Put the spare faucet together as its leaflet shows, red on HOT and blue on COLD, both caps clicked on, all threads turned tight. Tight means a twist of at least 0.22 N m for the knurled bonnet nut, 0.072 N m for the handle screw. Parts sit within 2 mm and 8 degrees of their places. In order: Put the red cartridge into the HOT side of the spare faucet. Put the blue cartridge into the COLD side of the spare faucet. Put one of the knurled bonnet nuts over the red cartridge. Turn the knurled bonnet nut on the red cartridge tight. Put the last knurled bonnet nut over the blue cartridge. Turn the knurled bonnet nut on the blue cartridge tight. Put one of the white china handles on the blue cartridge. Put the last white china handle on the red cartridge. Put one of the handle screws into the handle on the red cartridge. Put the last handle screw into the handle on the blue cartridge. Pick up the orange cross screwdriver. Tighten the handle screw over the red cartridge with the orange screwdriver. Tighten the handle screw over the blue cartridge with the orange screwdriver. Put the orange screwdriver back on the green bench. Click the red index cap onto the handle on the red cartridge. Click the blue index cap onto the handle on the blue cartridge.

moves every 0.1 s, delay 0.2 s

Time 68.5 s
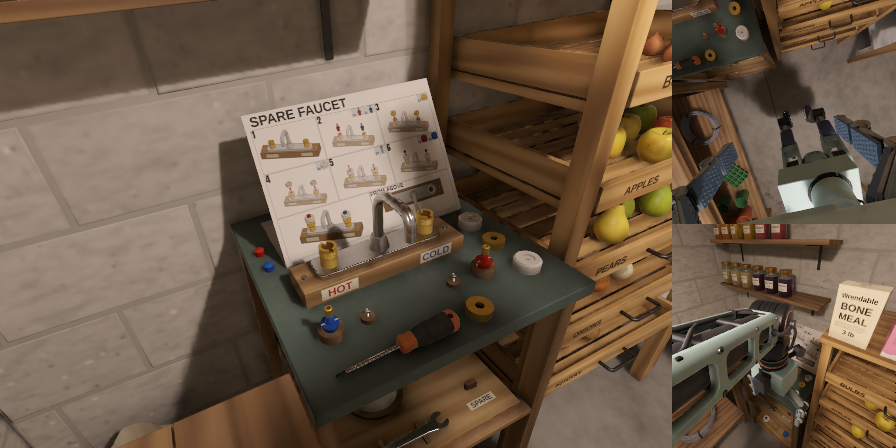C532 R630519334501600499591500542138e685437267

hold
R500503502
R499515508500497500500
R498535516501493499500
R499554524501490499500
R504565526501488500500
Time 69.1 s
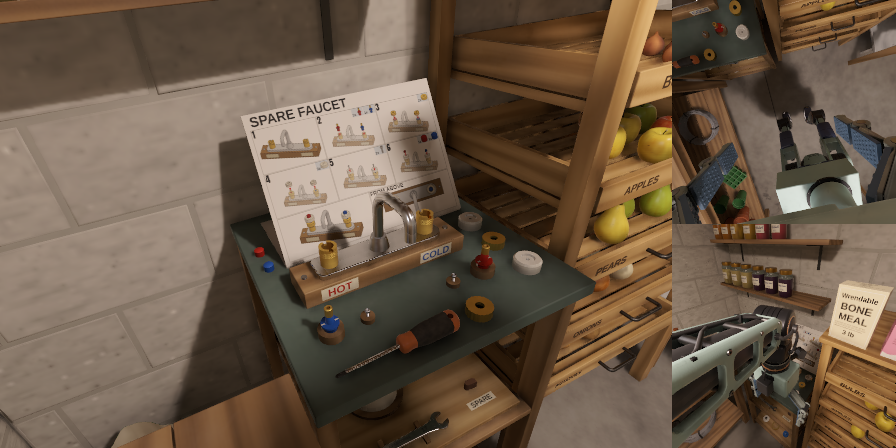C532 R629523336501600500589500545138e684437269

R509570524500487501500
R512563517500488501500e482505530
R511548510501491501500e492504524
R509530505501494501500
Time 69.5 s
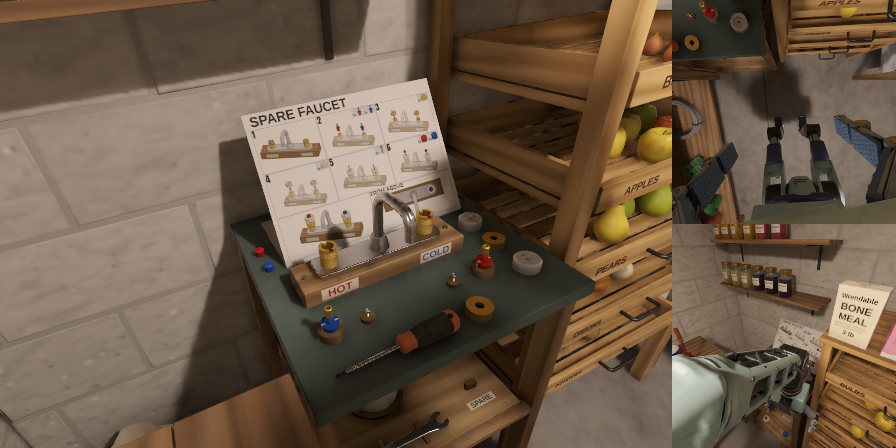C532 R631551346501600499580500561138e672438280

R503511502
R500501500
hold
hold
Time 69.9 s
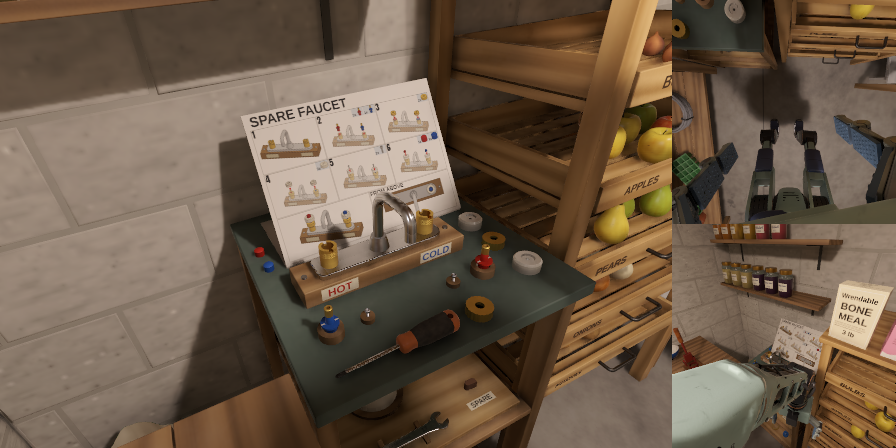C532 R634562348500600499575500566138e669439288

hold
B502502500
B504506500
B507510500
B510514500
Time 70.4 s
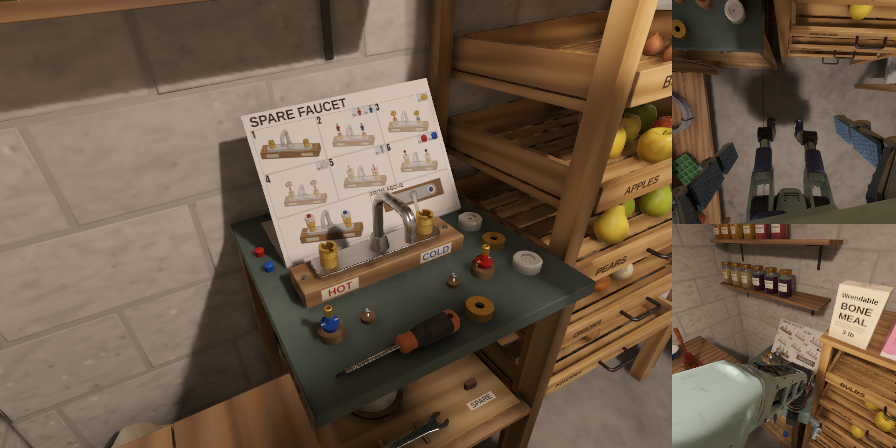C532 R634562348500600500575500566138e669439287

B514518500
B516521500
B518523500
B520527499
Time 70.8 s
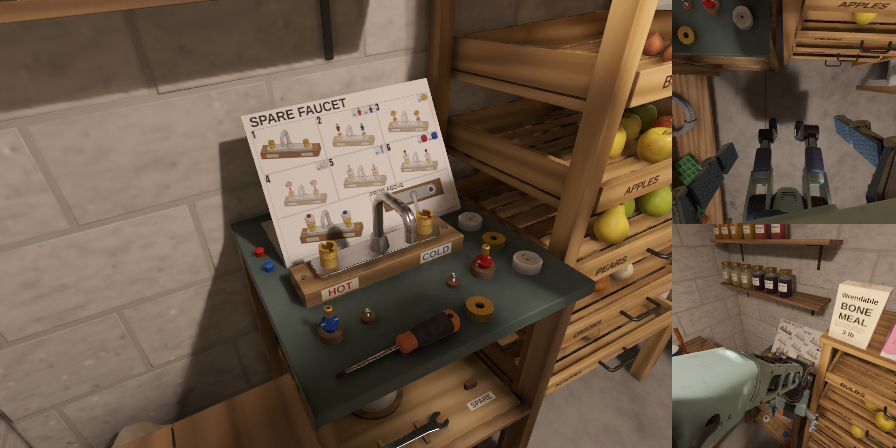C532 R627562350500600500575500566138e662439289

B522529499
B523531500
B525533500
B527536500
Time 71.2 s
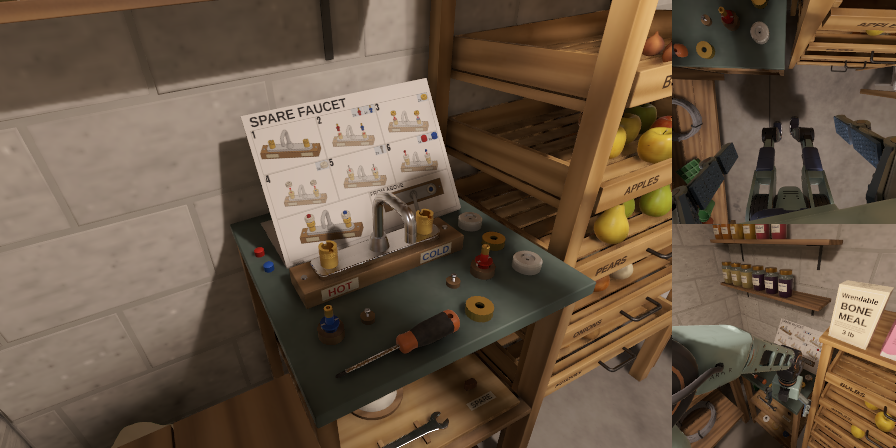C532 R613562353500600500575500566138e648439292

B528537500
B527537500
B528538499
B528537499
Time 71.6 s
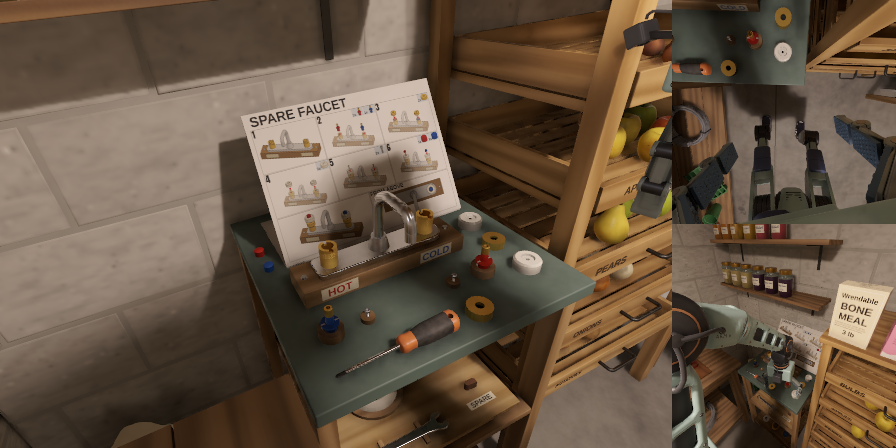C532 R593562357500600500575500566138e629439296

B529538500
B528537500
B527535500
B525534499
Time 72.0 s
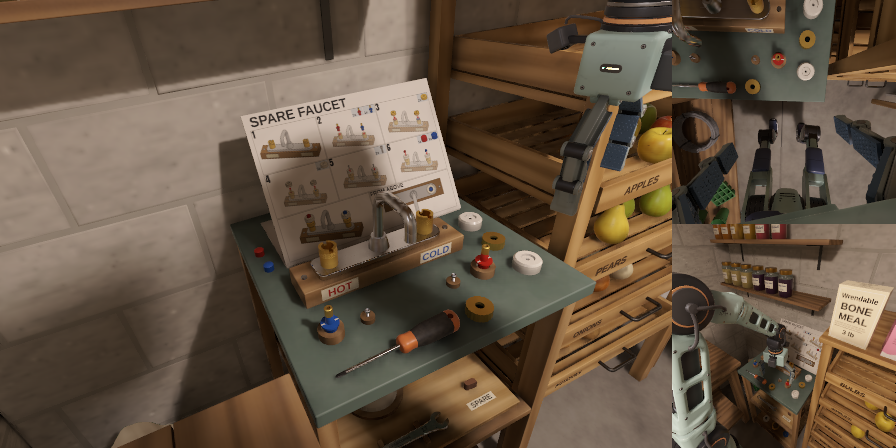C532 R573562361500600500575500566138e609439300

B524532499
B522530500
B521527500
B519525500
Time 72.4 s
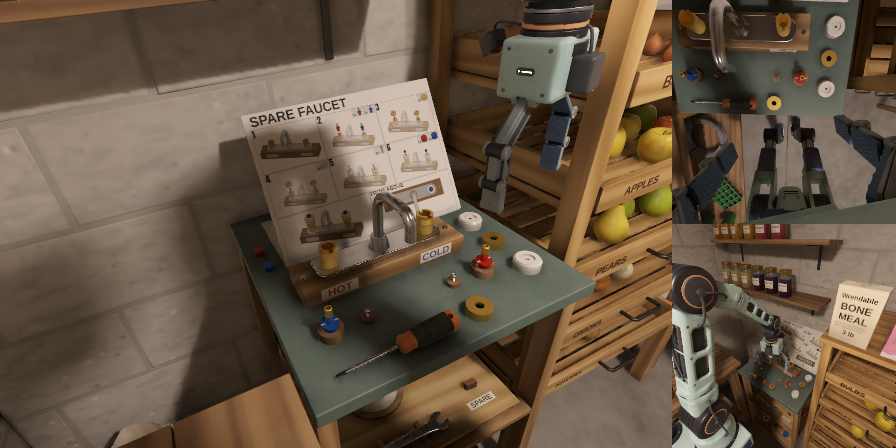C532 R555562365500600500575500566138e590439304

B516521500
B513518500
B511515500
B508511500
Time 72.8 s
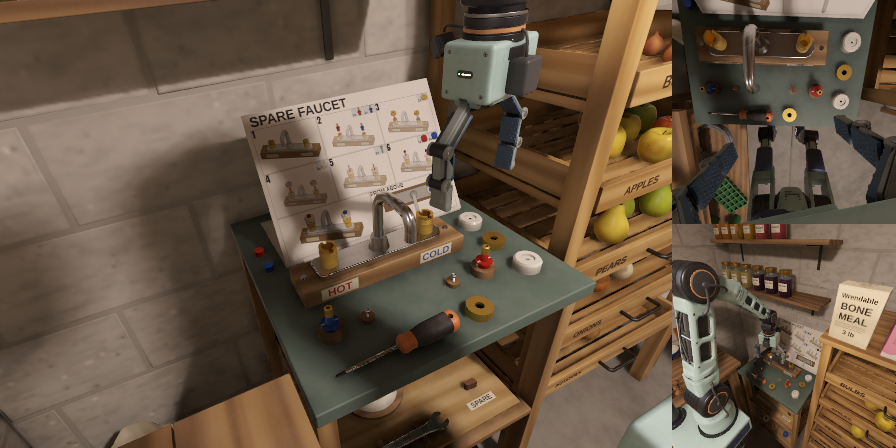C532 R541562368500600500575500566138e577439307

B505507500
hold
hold
hold
